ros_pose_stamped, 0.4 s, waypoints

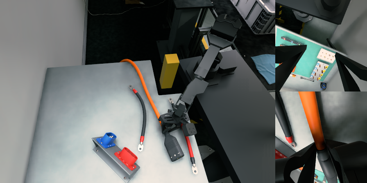R 429 -151 21, 39 27 -88, -90 -7 -43, 19. L 301 470 300, 0 1 -100, -3 100 1, 66. Camera 651 110 835, -16 -53 -84, -97 25 2
right_pose: {position: {x: 0.4290, y: -0.1505, z: 0.0210}, orientation: {x: -0.728, y: 0.640, z: -0.062, w: 0.237}}
right_gripper: {position: 0.0195}
left_pose: {position: {x: 0.3008, y: 0.4705, z: 0.3003}, orientation: {x: -0.013, y: 1.000, z: 0.005, w: 0.000}}
left_gripper: {position: 0.0660}

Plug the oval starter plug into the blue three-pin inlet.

right_pose: {position: {x: 0.4275, y: -0.1468, z: 0.0243}, orientation: {x: -0.732, y: 0.630, z: -0.045, w: 0.255}}
right_gripper: {position: 0.0404}
left_pose: {position: {x: 0.3007, y: 0.4703, z: 0.3005}, orientation: {x: -0.013, y: 1.000, z: 0.005, w: 0.000}}
